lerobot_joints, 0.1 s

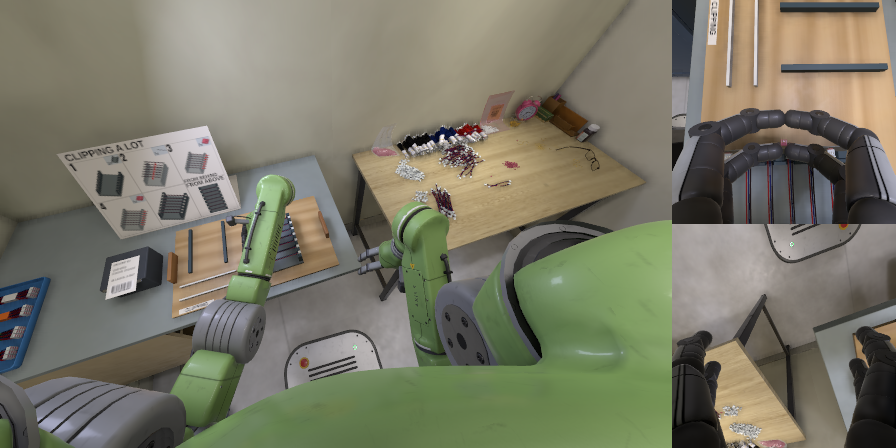R joints 5 -66 74 116 107 162 30, 284 -219 122, 10 -3 -99, 29 96 0, 126, tips 18 -79 144, 18 79 144, -18 79 144, -18 -78 144. L joints -23 -15 81 35 90 146 -43, 477 164 76, -1 53 -85, 100 3 0, 0, tips 18 7 130, 18 -7 130, -18 -8 131, -18 9 131. Torso joints 678. Base. Camera 99 -18 710, 51 -14 -85, -25 -97 0
{"right_j1.pos": 4.8, "right_j2.pos": -66.4, "right_j3.pos": 73.7, "right_j4.pos": 116.1, "right_j5.pos": 106.9, "right_j6.pos": 161.5, "right_j7.pos": 29.6, "right_grip.pos": 100, "right_thumb_x.pos": 17.9, "right_thumb_y.pos": -78.9, "right_thumb_z.pos": 144.3, "right_index_x.pos": 18.4, "right_index_y.pos": 78.7, "right_index_z.pos": 143.9, "right_middle_x.pos": -18.4, "right_middle_y.pos": 78.7, "right_middle_z.pos": 143.9, "right_ring_x.pos": -18.4, "right_ring_y.pos": -78.4, "right_ring_z.pos": 144.4, "left_j1.pos": -22.5, "left_j2.pos": -14.7, "left_j3.pos": 81.0, "left_j4.pos": 34.6, "left_j5.pos": 90.0, "left_j6.pos": 146.1, "left_j7.pos": -43.4, "left_grip.pos": 0, "left_thumb_x.pos": 18.4, "left_thumb_y.pos": 6.8, "left_thumb_z.pos": 129.8, "left_index_x.pos": 18.4, "left_index_y.pos": -6.6, "left_index_z.pos": 129.6, "left_middle_x.pos": -18.4, "left_middle_y.pos": -8.5, "left_middle_z.pos": 130.7, "left_ring_x.pos": -18.4, "left_ring_y.pos": 8.8, "left_ring_z.pos": 130.9, "t1.pos": 677.9, "forward.pos": 0.0, "left.pos": 0.0, "turn_left.pos": 0.0}

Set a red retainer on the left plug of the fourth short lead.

{"right_j1.pos": 4.9, "right_j2.pos": -66.4, "right_j3.pos": 73.8, "right_j4.pos": 116.0, "right_j5.pos": 107.0, "right_j6.pos": 161.5, "right_j7.pos": 29.5, "right_grip.pos": 100, "right_thumb_x.pos": 17.9, "right_thumb_y.pos": -78.8, "right_thumb_z.pos": 144.3, "right_index_x.pos": 18.4, "right_index_y.pos": 78.9, "right_index_z.pos": 143.9, "right_middle_x.pos": -18.4, "right_middle_y.pos": 79.2, "right_middle_z.pos": 144.2, "right_ring_x.pos": -18.4, "right_ring_y.pos": -78.9, "right_ring_z.pos": 143.9, "left_j1.pos": -28.3, "left_j2.pos": -1.6, "left_j3.pos": 73.3, "left_j4.pos": 26.9, "left_j5.pos": 87.3, "left_j6.pos": 146.9, "left_j7.pos": -40.6, "left_grip.pos": 0, "left_thumb_x.pos": 18.4, "left_thumb_y.pos": 5.9, "left_thumb_z.pos": 129.3, "left_index_x.pos": 18.4, "left_index_y.pos": -5.1, "left_index_z.pos": 128.5, "left_middle_x.pos": -18.4, "left_middle_y.pos": -4.9, "left_middle_z.pos": 128.5, "left_ring_x.pos": -18.4, "left_ring_y.pos": 5.2, "left_ring_z.pos": 128.8, "t1.pos": 677.9, "forward.pos": 0.0, "left.pos": 0.0, "turn_left.pos": 0.0}
